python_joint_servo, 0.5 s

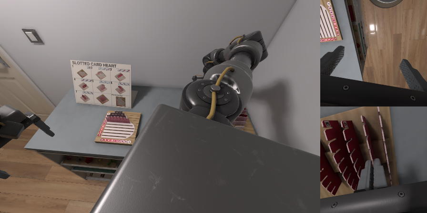R joints 91 106 -134 67 -50 15 -143, 87 -800 80, 0 0 -100, 34 -94 0, 4. L joints 135 -12 -123 95 -42 40 -159, 454 -56 394, 0 0 -100, 0 100 0, 110. Torso joints 860. Base. Head -66 49. Camera 83 -72 732, 27 -60 -75, -91 -41 0
right.servo_j([1.588, 1.849, -2.336, 1.177, -0.864, 0.260, -2.487])
right.gripper.move(0.004)
left.servo_j([2.360, -0.206, -2.142, 1.662, -0.739, 0.704, -2.768])
left.gripper.move(0.110)
torso.move(0.860)
base.move(0.000, 0.000, 0.000)
head.move(-1.144, 0.855)

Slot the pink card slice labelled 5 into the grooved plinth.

right.servo_j([1.527, 1.878, -2.206, 1.207, -0.934, 0.237, -2.509])
right.gripper.move(0.000)
left.servo_j([2.361, -0.204, -2.141, 1.665, -0.739, 0.702, -2.767])
